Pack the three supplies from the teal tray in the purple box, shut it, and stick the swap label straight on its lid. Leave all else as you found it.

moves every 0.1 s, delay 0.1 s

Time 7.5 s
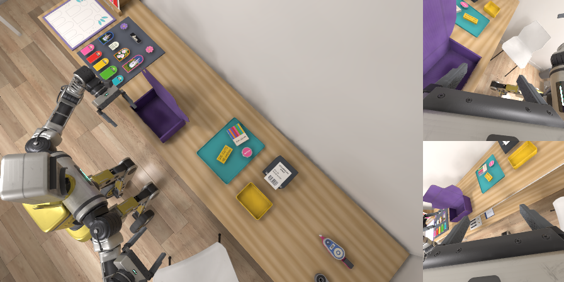C575 R450708215542565564552541425110e413737151 L404725336558560445448475418110e325746372

hold
B503500506
B512500521
B523501539
L500501502 B530501552
R501500502 B531501554
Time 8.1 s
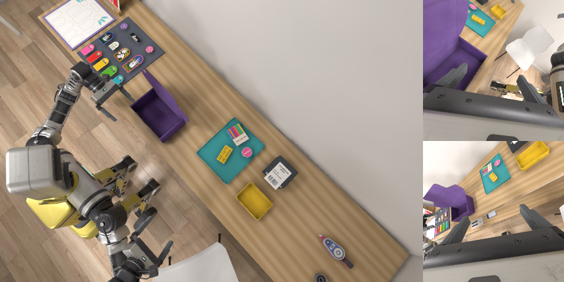C575 R457708228536565567558541429110e423738159 L402725346563560450455475414110e321746374

B526501547
B518501531
B507501514
R499500498 B502500514
L500499499 B502500529
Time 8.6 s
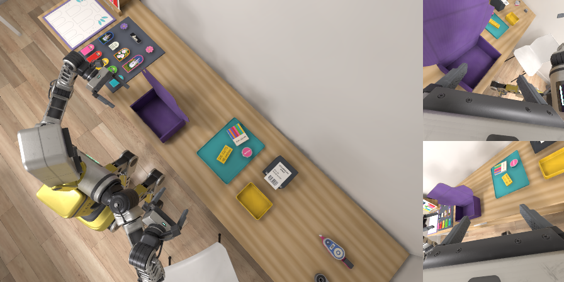C575 R465708250528565571566541437110e443737180 L396725360568560458466475409110e311746378

R500500501 B506500547
B508501558
R500500501 B509501561
B508500557
B506500546
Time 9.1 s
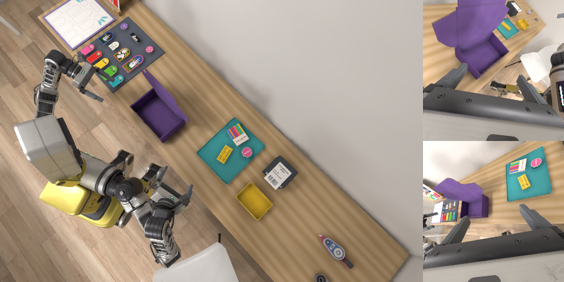C575 R468708274514565575577541451110e457737198 L379725368575560472484475404110e294746371

B504500529
hold
R501500498
L501500499
hold
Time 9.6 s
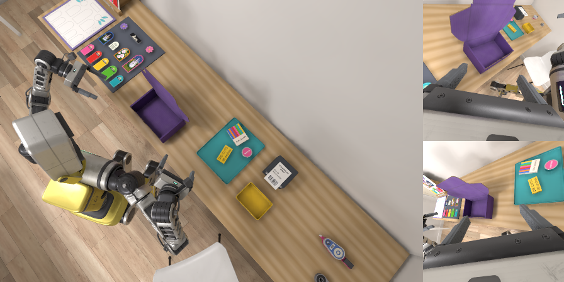C575 R468708282509565576580541456110e464737210 L372725371577560477491475404110e286746367

hold
hold
R510500511501504497475 L490501506502498498500
R522499523503507494500 L480503512504495495500
R531499533504510491500 L470504518505492493500
R537501539505512489500 L464504522506491492500
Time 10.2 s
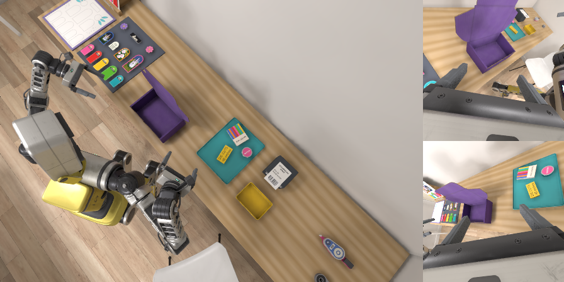C575 R472708287515563576580538453110e465737211 L368725373580558482493479403110e281748365

R539503542507512487500 L460504524507490491500
R540504542508511486500 L460505524507490491500
R540506540509510485500 L460505523507490491500
R540508540510508485500 L460504523507490491500e472514468
R538511539511505484500 L461504523507491491500
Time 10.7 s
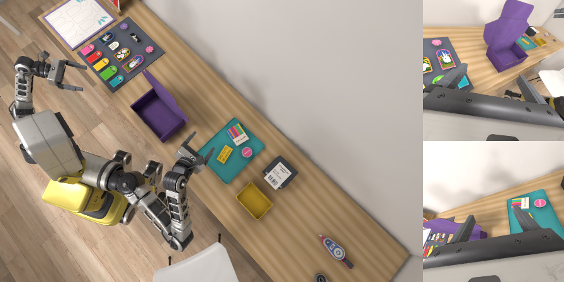C575 R493710309543546577576527441085e469734214 L347728385589545504509491401110e261755349

R537513538511503484500 L465504521507492492500
R535516535511500484500 L473503516505493494500
R533518533511498483500e507507509 L481502512503495496500
R531520531510496484500e509511510 L490501506
R529521529510493485500e510514513 L497501502500499499500
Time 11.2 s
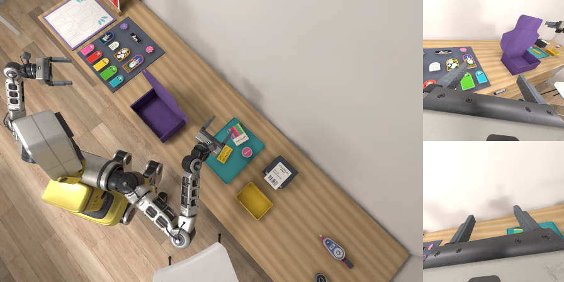C575 R512717329555515582580517443085e472734217 L330729395593532521522500402110e254761337

R527522525508490485500e510517516 L500500500
R524523523506488486500 L501500500500500500500
R521523521504486488500
R520523518501485489500
R518521513498484490500
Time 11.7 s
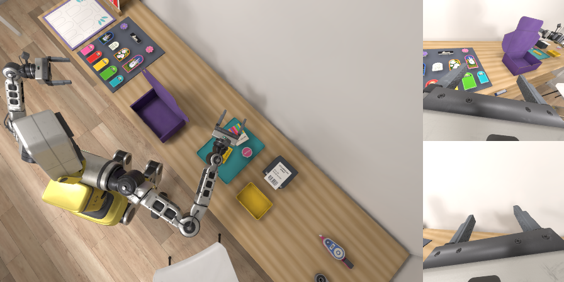C575 R525728343539491592592502461085e477742226 L329729395593531522523500403110e254762337

R515519510496483492500
R512516507494484494500
R511515505491484495500
R509513502489485496500
R507512500487486497500
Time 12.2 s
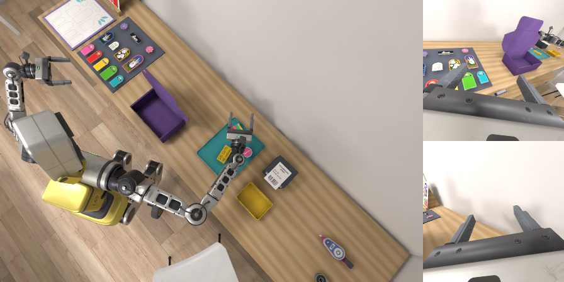C575 R533738349508495600599486491085e484736237 L329729395593531522523500403110e254762337

R506510497486488498500
R505509495485489498500
R504508494484490498500
R504508493483491498500
R503508491483492498500
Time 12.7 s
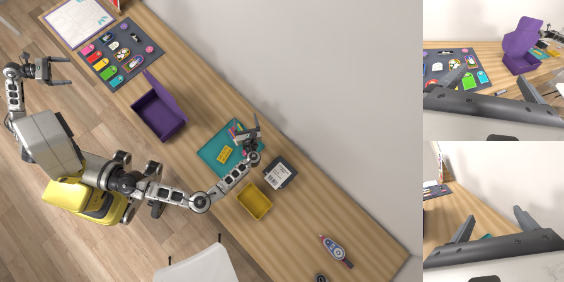C575 R536743347487519597597482516085e488730249 L329729395593531522523500403110e254762337

R502507490483493498500
R501507489482493498500
R501507489482494497500
R501507488482495497500
R500507486482495497500
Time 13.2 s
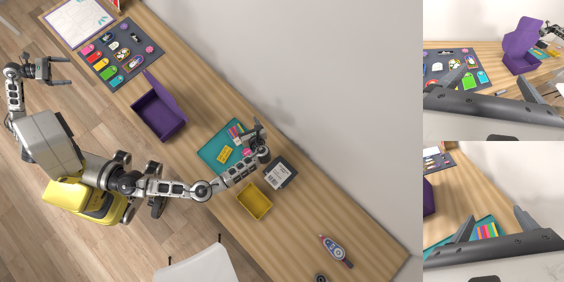C575 R538748342475553581592487536085e490725259 L329729395593531522523500403110e254762337

R499508485482495496500
R499508484482495496500
R499508484482496496500
R499509483482496495500e499488508
R498510482482496495500
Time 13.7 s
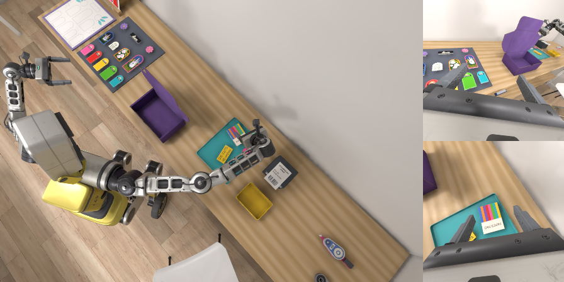C575 R538752333474578557588494547085e489720267 L329729395593531522523500403110e254762337

R498508483483497495500
R498507486487498496500
R499505490491498497500
R500503494495499498500
R500501499
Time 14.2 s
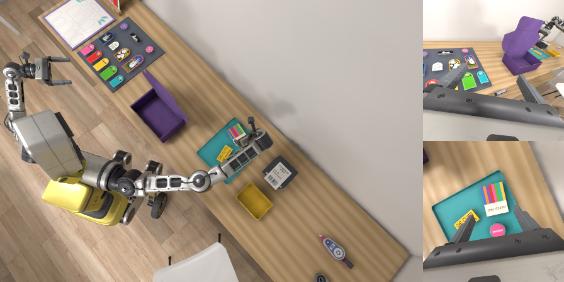C575 R537756325479592533585500553085e489717267 L329729395593531522523500403110e254762337

hold
hold
R498512505500499500500
R497525510
R496533512500499501500
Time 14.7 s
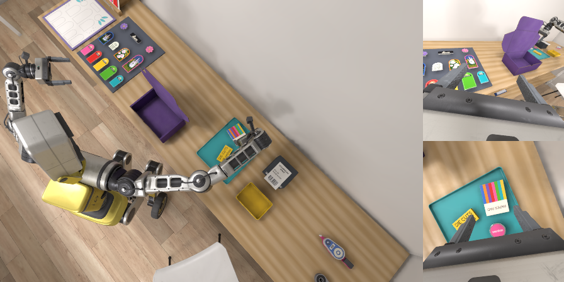C575 R536760326480593531585500553085e489718267 L329729395593531522523500403110e254762337

R495534513
R494531512501499500500
R495526510
R496521507
R496517506
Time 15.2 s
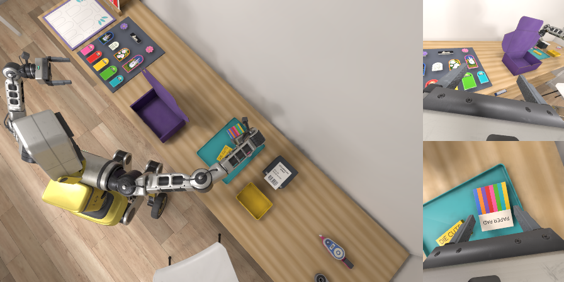C575 R534776332479592532584500554085e490723269 L329729395593531522523500403110e254762337

R498510503
hold
hold
R500500500500500500496
hold
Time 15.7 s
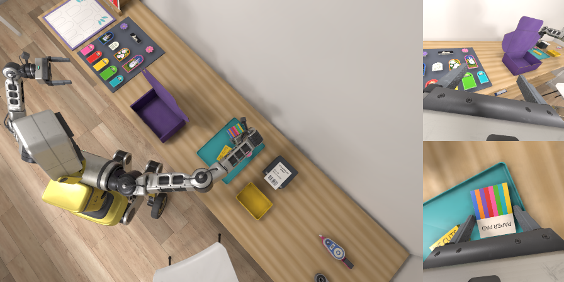C575 R533780333479592532584500554083e490724269 L329729395593531522523500403110e254762337

R500500500500500500496
hold
R500500500500500500496
hold
R499497500500500500496
R496486501
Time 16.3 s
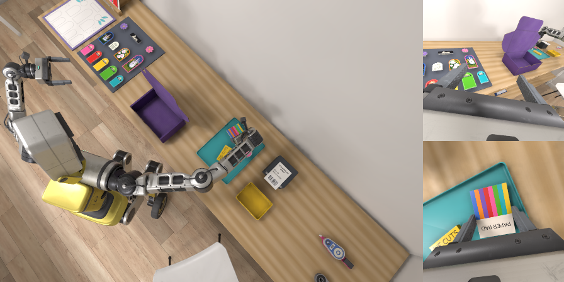C575 R533780333479592532584500554075e490724269 L329729395593531522523500403110e254762337

R492474502500500500496
R487462500499501500500
R481458497499503500500
R470467489497508501500
R461481482495513502500
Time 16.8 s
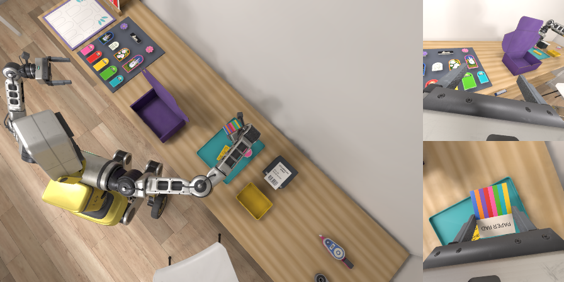C575 R527765333480593532585500553075e490721263 L329729395593531522523500403110e254762337

R455489479495516502500
R453491479495517502500
R452492480495517502500
R451493482495517501500e493520482
R451493486495518501500e494519486
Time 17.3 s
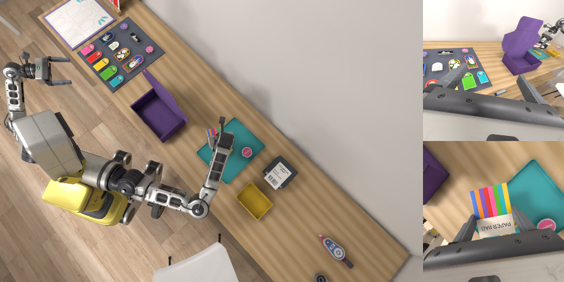C575 R502757321488595528597505523075e487732244 L329729395593531522523500403110e254762337

R451494490496518502500
R452495493497518501500
R452496496497518501500
R453496501498518501500
R454496506498519500500
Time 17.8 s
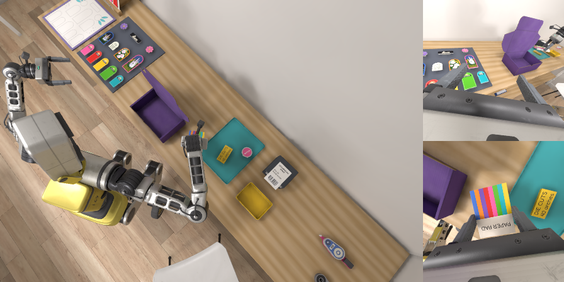C575 R476754316497597525599506489075e485737240 L329729395593531522523500403110e254762337

R455498511499519499500
R456499516500518499500
R457500521501518499500
R459501526502518498500e503454544
R461502532503518497500e496448553
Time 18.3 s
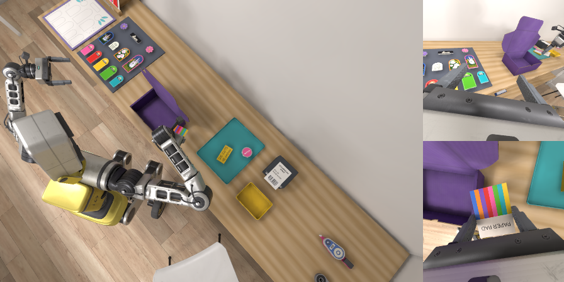C575 R452753324509597525590503456075e489723252 L329729395593531522523500403110e254762337

R464502536503518496500
R467504540503516496500
R471505540504514496500
R479504534504511497500
R486503525503508497500
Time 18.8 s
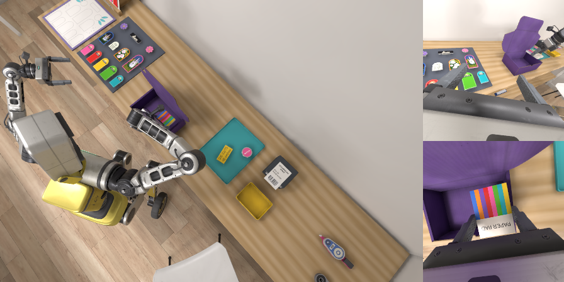C575 R435755343524594525573500432075e481699284 L329729395593531522523500403110e254762337

R492501514
R497500506
hold
hold
R502510501e500501501
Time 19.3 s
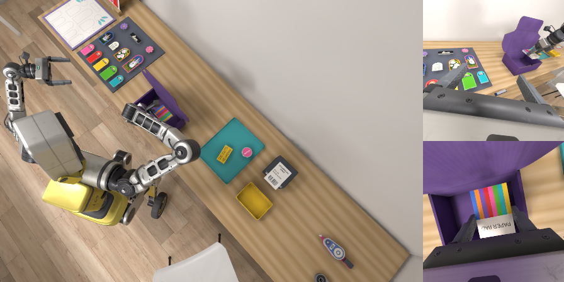C575 R432756348527593526570500428075e476695293 L329729395593531522523500403110e254762337

R504521503
R507531504
R508537505
R507537506
R506533506
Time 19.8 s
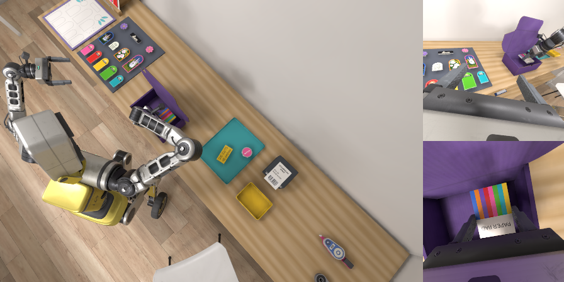C575 R435770350527593526570500428075e477700295 L329729395593531522523500403110e254762337

R505525504e501509506
R504518503
R502509502
R501503501500500500515
hold
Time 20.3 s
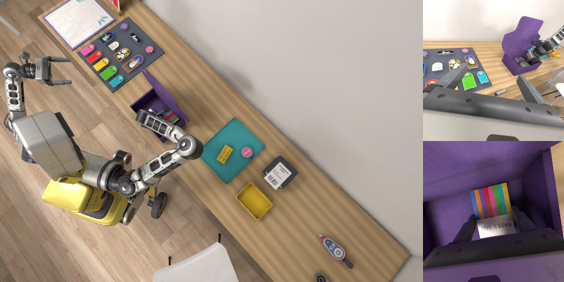C575 R437780352527593526570500428075e478705299 L329729395593531522523500403110e254762337

hold
hold
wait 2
R497487497
R494473494
R491460492
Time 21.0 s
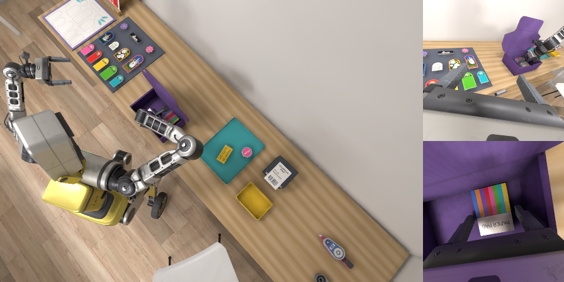C575 R436776351527593526570500428090e478705298 L329729395593531522523500403110e254762337

R490455490500500501481e497479486
R490456487500499504500e500483480
R492462483501498507500e507492472
R502475475502497512500
R514487468502496514500
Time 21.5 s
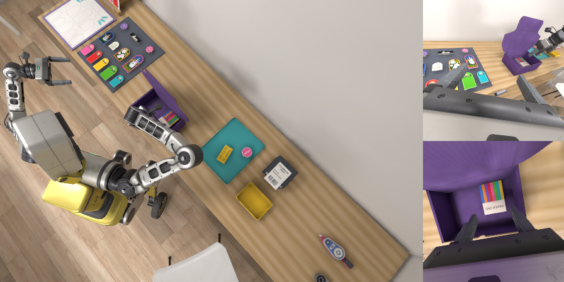C575 R432755344519594528571506430071e478697288 L329729395593531522523500403110e254762337

R526494465502495511500
R534497466502495507500
R539500467501496503500
R543502469500496500500
R545503471500496498500
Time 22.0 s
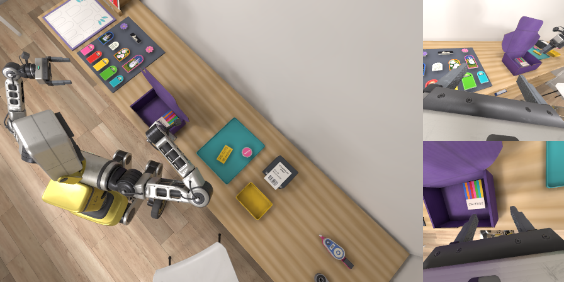C575 R448752326502595532575520437071e489719256 L329729395593531522523500403110e254762337

R546503473500497497500
R547504474500497495500e487539470
R549504474500497494500
R549505475500498494500e484524474
R550505476500498493500e484513474
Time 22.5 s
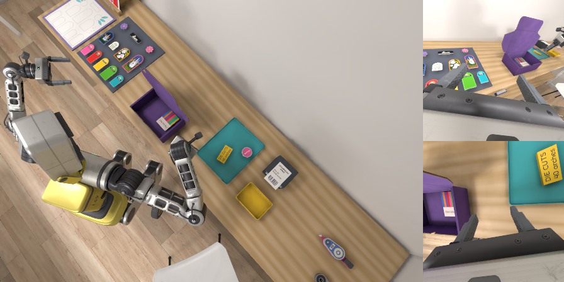C575 R473754312506594534580516442071e483742237 L329729395593531522523500403110e254762337

R550505476500498492500e484504475
R551505477500498492500e484499474
R550505478500498491500
R546504480500498491500
R537503484500498493500
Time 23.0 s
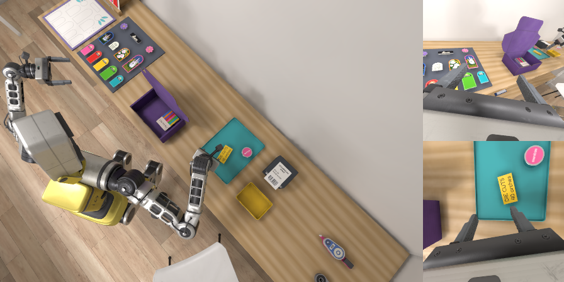C575 R500757300517592536584505446071e475745223 L329729395593531522523500403110e254762337

R526503489500499495500
R514502494
hold
hold
hold
R503508505e501502502
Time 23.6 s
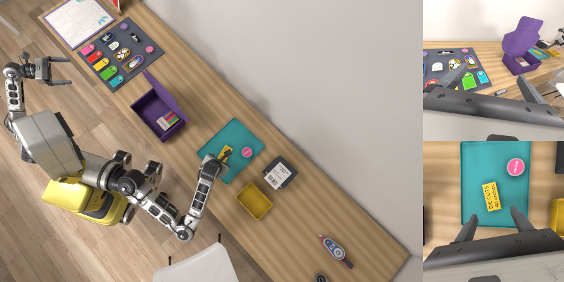C575 R509758296522591536585501447071e472746221 L329729395593531522523500403110e254762337

R508518510e501501501
R512527514500499500500e502500502 L500500500
R513533515e502499502
R512533515500499499500e503499504
R510530513
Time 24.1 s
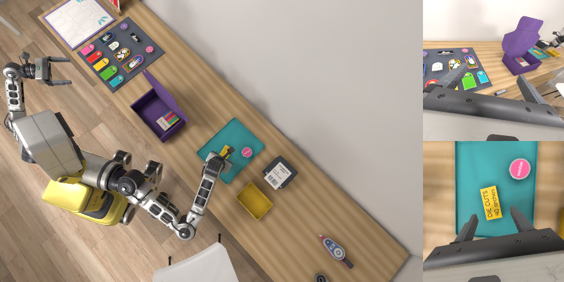C575 R513768302521591536585501448071e473746222 L329729395593531522523500403110e254762337

R507524510
R505518507
R502509504
hold
R500500500
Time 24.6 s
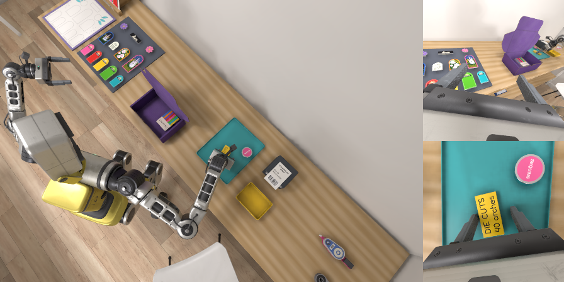C575 R517780307522591536586500448071e475745223 L329729395593531522523500403110e254762337

R500500500500500500479
hold
hold
hold
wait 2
R500500500500500500496
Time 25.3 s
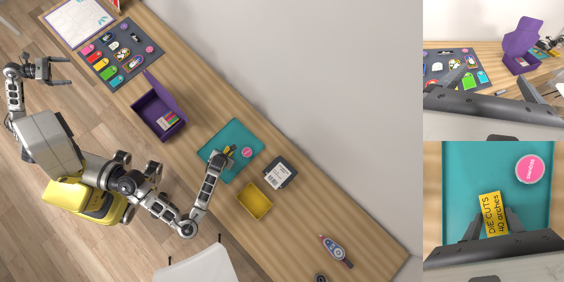C575 R517780307522591536586500449050e475745223 L329729395593531522523500403110e254762337

hold
R500500500500500500496
hold
R500500500500500500496
hold
R499493500500500500496
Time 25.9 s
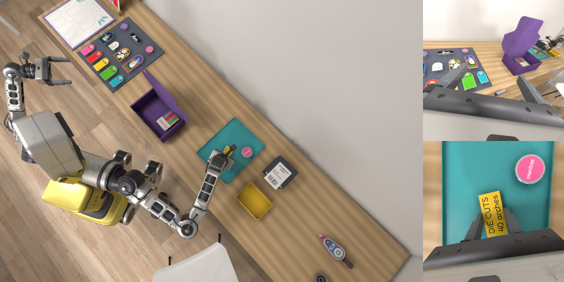C575 R517780307522591536586500449044e475745223 L329729395593531522523500403110e254762337

R496481502500500500505
R490469505e506498508
R484460506499501501500e509496511
R475461506497503501500e510492512
R462472506495506502500e510491512
